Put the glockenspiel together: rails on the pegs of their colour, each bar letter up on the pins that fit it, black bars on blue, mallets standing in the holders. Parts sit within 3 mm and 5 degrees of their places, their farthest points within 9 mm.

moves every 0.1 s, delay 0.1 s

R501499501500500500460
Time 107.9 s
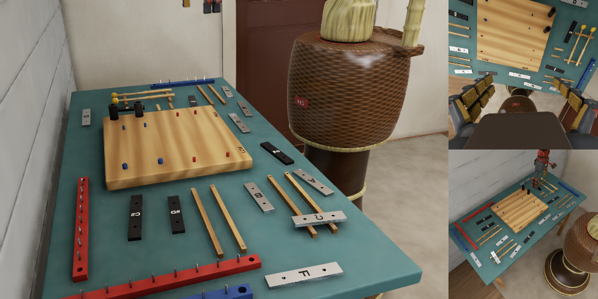C527 R480533524500600500449500586132e564413560

R500501504500500500460
R500504510500501500460
R499510522
R497516534500502500500
R495521543500503500460
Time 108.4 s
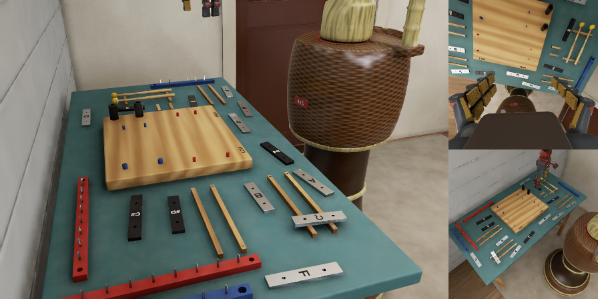C527 R479537532500600500450500587118e563414562

R495524548500504500460
R495525550500504500460
R495525551501503501460
R495526550501503501460
R495527549501503501460
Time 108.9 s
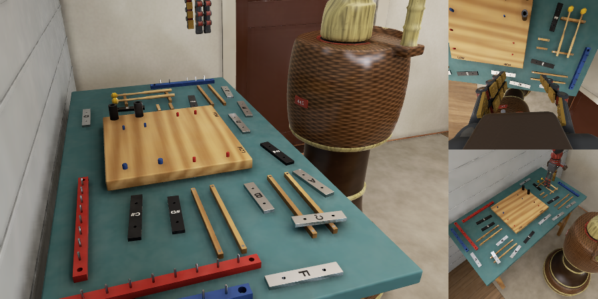C527 R476552560500600499456501590068e557417568

R495527549501504500460
R495528549501503500500
R494528549501503501500
R495528549501503501500
R496529548501504500500
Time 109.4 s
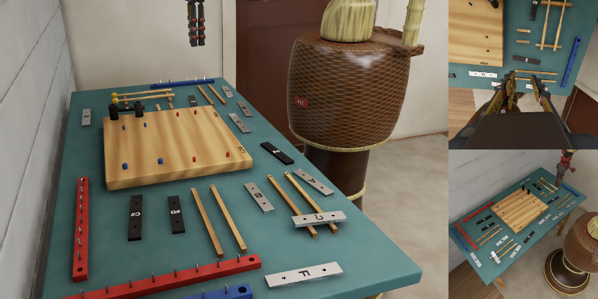C527 R473566585500600499462501592032e546423577

R495529547501504500500
R495530547501503501500
R495530547501503501500
R495530547501503501500
R495530546501503500500
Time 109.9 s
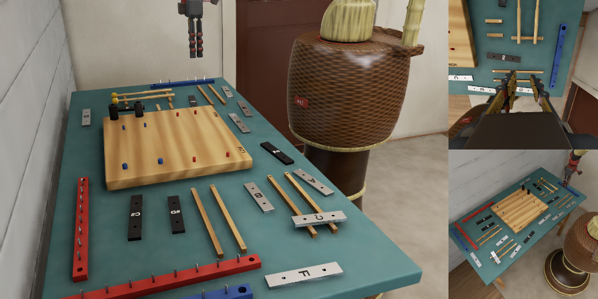C527 R469582610500600499468501595032e535432590

R495531546501503500500
R495532546501503501500
R495531544501503501500
R496529540501503501500
R497523532
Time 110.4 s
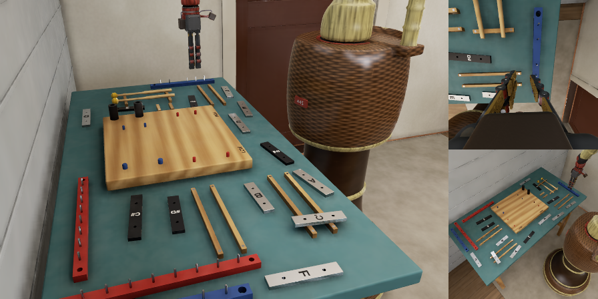C527 R467598632500600499473501596032e525446605

R498515522501501500500
R499507512
R500502504
hold
hold
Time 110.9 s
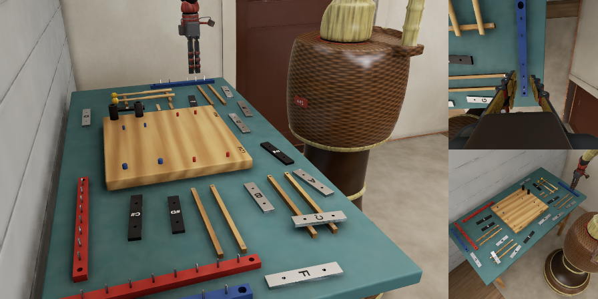C527 R466602636501600499473501596032e523450609

hold
hold
hold
R502499499
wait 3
R500506500
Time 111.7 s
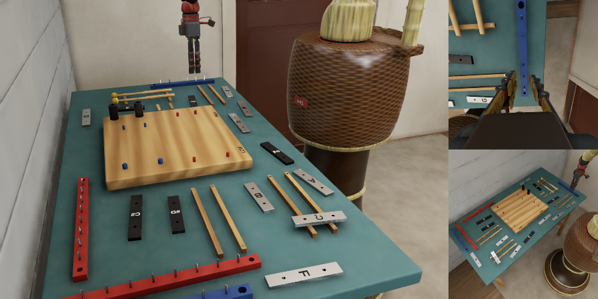C527 R466602636500600500473501596032e523450609

R500513501
R501523500
R500526500501500501500
R501522500
R500513500
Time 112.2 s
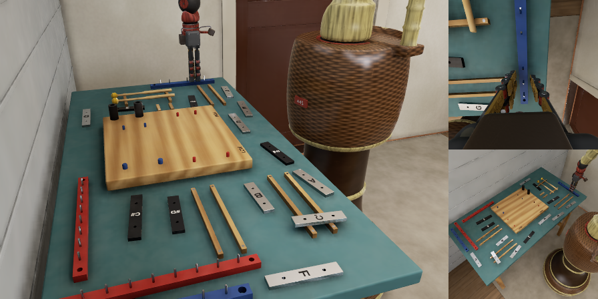C527 R466613637500600500473500596032e518457611

R502506500
hold
hold
R501499499500500500480
hold
hold
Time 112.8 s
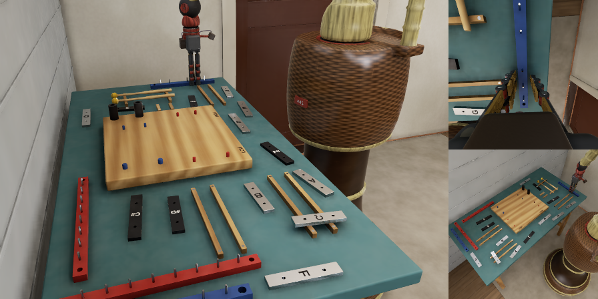C527 R466614637500600500473500596032e518458611

hold
hold
hold
hold
hold
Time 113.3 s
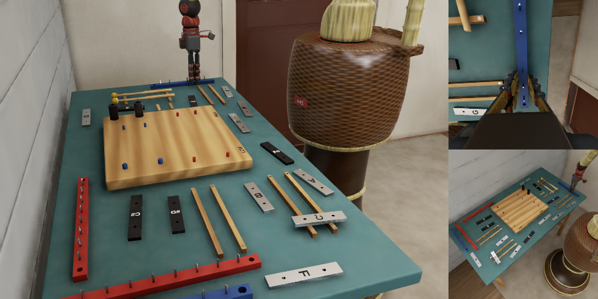C527 R466614637500600500473500596021e518458611

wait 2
R501492500
R501484498
R500474492500498501500
R499470483500494500500
R496471469500489500500
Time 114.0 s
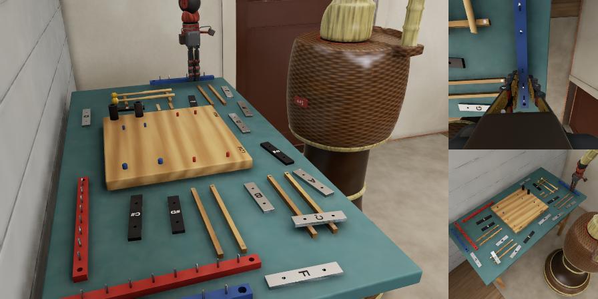C527 R466607635499600500471499596021e521452608

R494476456500486500500
R493480448500483500500
R493480446499482500500
R493481446499482500500
R492481446499482500500
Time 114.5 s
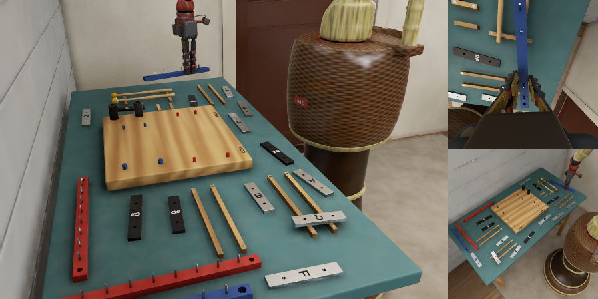C527 R462595611500600501446499584021e524443592

R492482445499482500500
R493483445499482500500
R493484445499482500500
R492485445499481500500
R491489444499481500500
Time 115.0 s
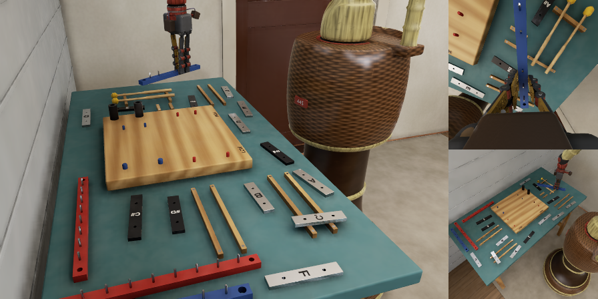C527 R458587582500600501422499563021e525438576

R492495443499481500500
R492501443499482500500
R492504443499482500500
R492506444499481501500
R492507444499481501500
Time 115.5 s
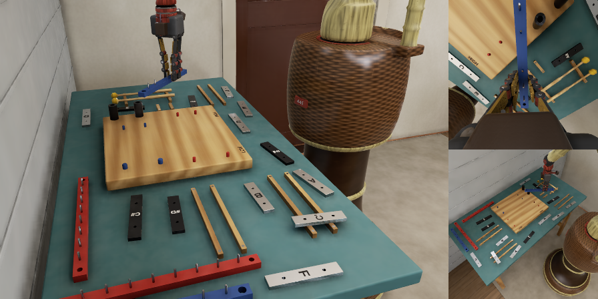C527 R453586550500600501405500530021e523441561

R492508444499481501500
R492509444499481500500
R492510444499482500500
R491510444499482500500
R492510445499481501500
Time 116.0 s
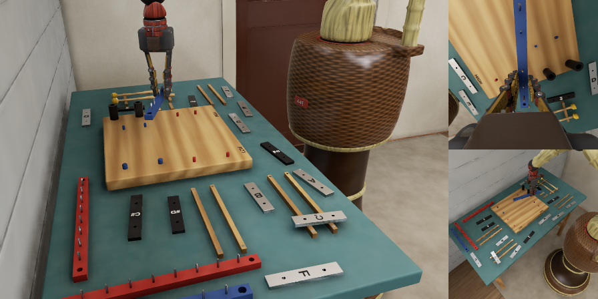C527 R449591523500600501400500500021e518449545

R492511446499481501500
R493513449499483501500
R493514455499485500500
R496515470499490500500
R498513485499495500500
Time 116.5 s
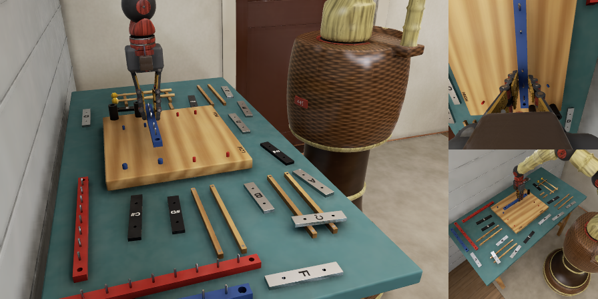C527 R444598496500600501405500469021e515461531

R500508496
R500502500
hold
hold
hold
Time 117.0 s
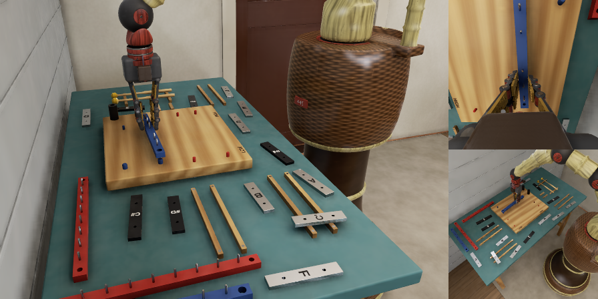C527 R444601495500600500405500468021e514462530

R500499501
R500499502
hold
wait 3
R502500499500500501500
R502502499
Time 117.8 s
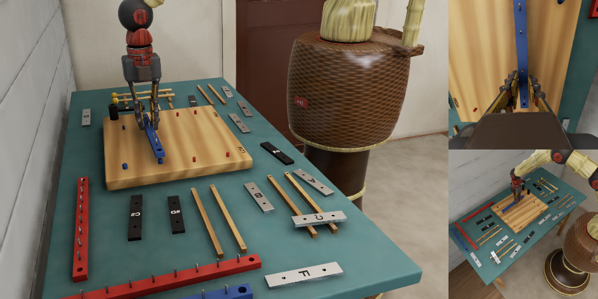C527 R444601495499600500405499468021e514462530

R502503500
R500504501
R500504501
R501504501
R501504501
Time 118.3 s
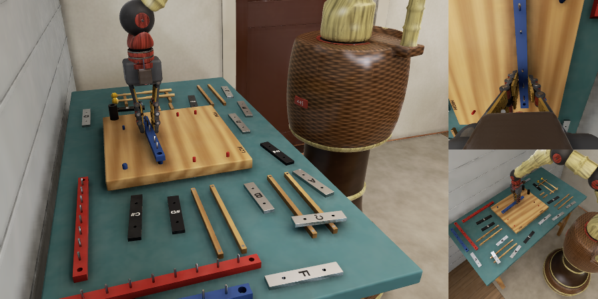C527 R444603494499600500405499468021e514464530

R501504501
R501505501
R501505501
R501505501
R501504501500500500510
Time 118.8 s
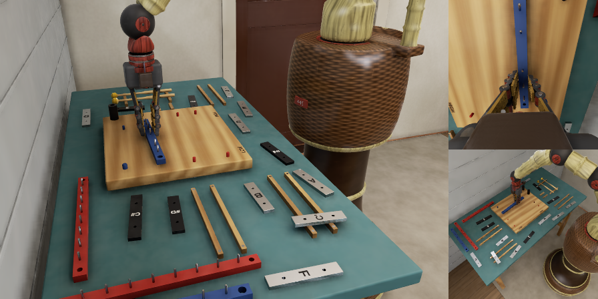C527 R444605494499600500405499468021e513465530

R500502501500500500506
hold
R500500501
hold
hold
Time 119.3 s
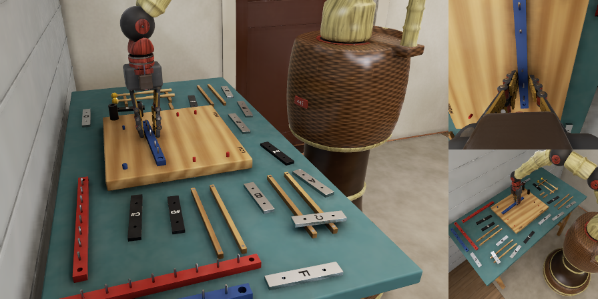C527 R444606495499600500405499468030e513466530

R501499500
hold
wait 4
R501492501500500500505
R501484500
R501472498500498501500
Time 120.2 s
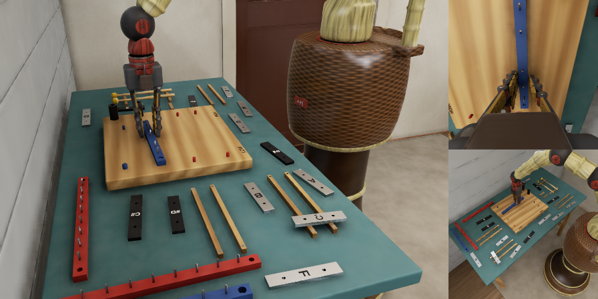C527 R444604494499600500405499468027e514464530

R502466495500496500500
R504470483500488500500
R506480469500480500500
R509490455500471499500
R510493448500466499500
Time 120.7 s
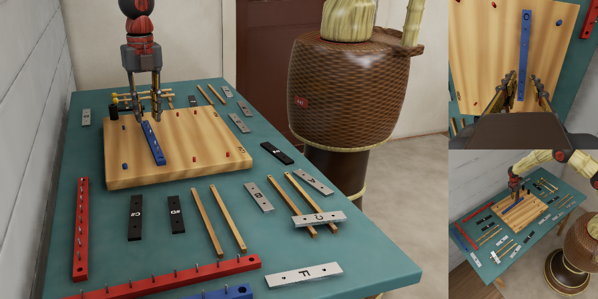C527 R446591485498600500414499449032e519459526

R511496444500464500500
R511497443500463500500
R512499444500463500500
R511501445499463500500
R511505446499464500500
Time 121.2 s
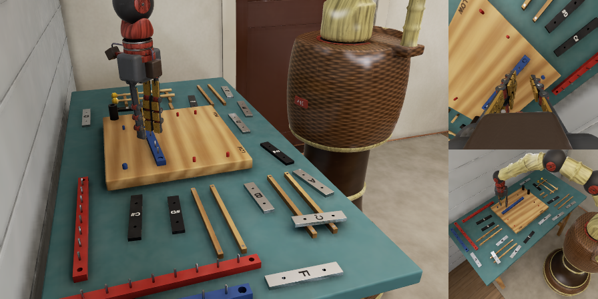C527 R452590456499600501463501407032e522468510

R511511447499465499500
R510519452499468500500
R508524460499473500500
R506521473499481500500
R503514483499488500500
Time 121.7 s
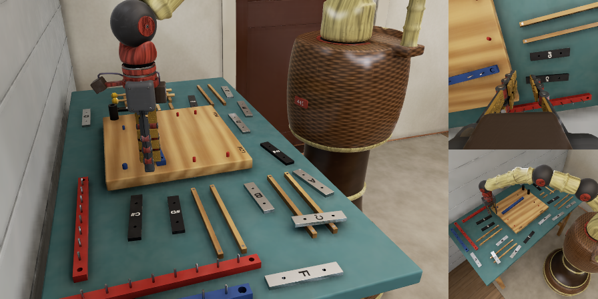C527 R457600430500600501521501402032e523486497

R501505493499494500500
hold
hold
R500499502
hold
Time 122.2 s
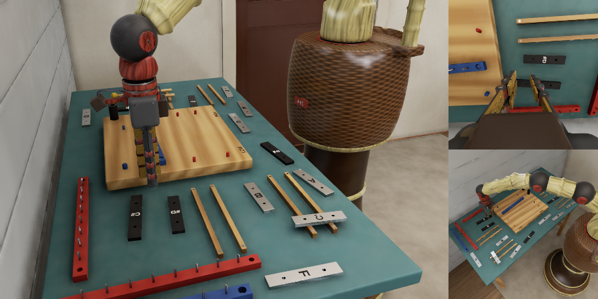C527 R457601427500600501527501404032e523488496

hold
hold
R500499502
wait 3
B501502500
B505510500
B510520500
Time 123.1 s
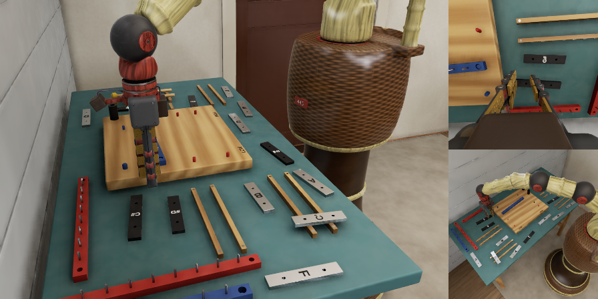C527 R457601427500600500527500404032e523488494

B515531500
B519541501
B523549501
B526555501
B529560500
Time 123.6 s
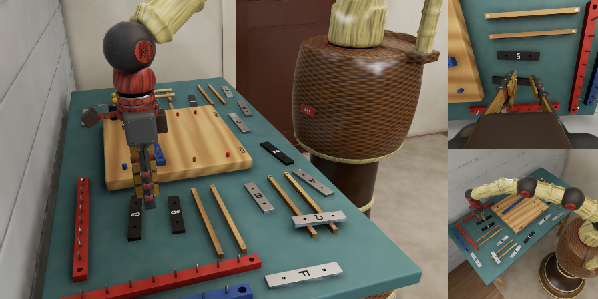C527 R460601402500600500527500404032e525489470

B530562500
B530562501
B528560501
B526556501
B524550501
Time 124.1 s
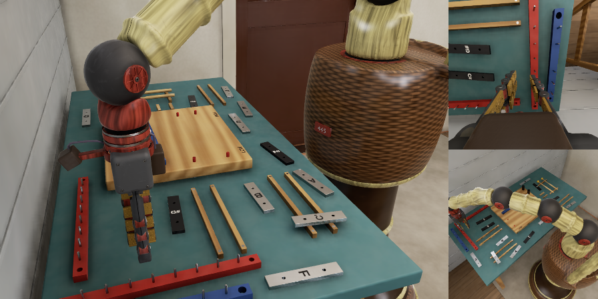C527 R463601367500600501527501404032e529488436

B520542501
B516533500
B511523500
B506512500
hold
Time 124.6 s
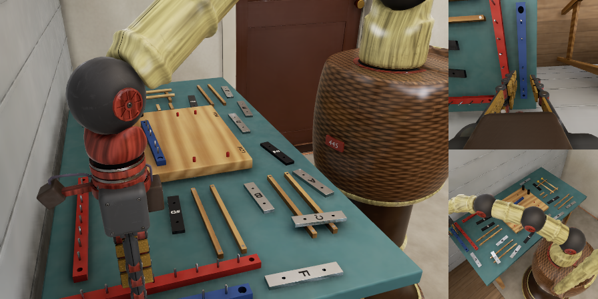C527 R465601350500600501527501404032e531488419

hold
hold
hold
hold
hold
